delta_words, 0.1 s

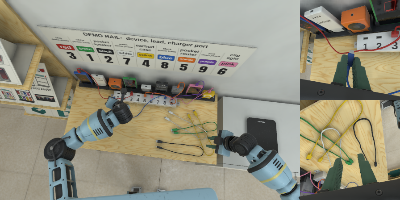R 301 994 89, -41 90 12, -29 0 -96, 30. L -192 978 307, -35 77 53, 80 54 -25, 11. Base. Camera 1123, 0 95 30, 100 0 0

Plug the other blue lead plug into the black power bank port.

R right 0 L right 24 up 5 away 1 tipnear 1 cw 14 tipleft 9 close 11 B500500500
